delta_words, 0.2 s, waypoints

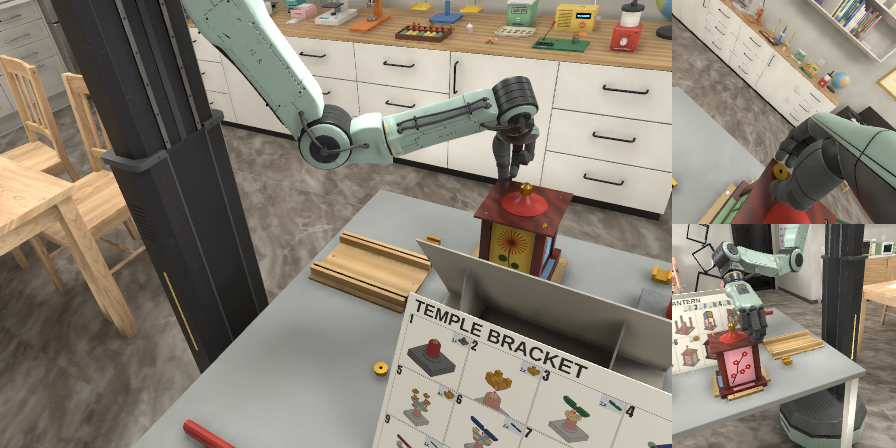R 312 624 960, 1 100 -1, 43 0 90, 30, tips 19 32 148, 31 81 150, 8 81 150, -13 49 79. Base. Camera 824, -7 60 80, 99 11 0

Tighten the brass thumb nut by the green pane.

R right 1 down 2 ccw 37 tipleft 1 close 4t500502500i500497500m500497500r500500500 B500500500
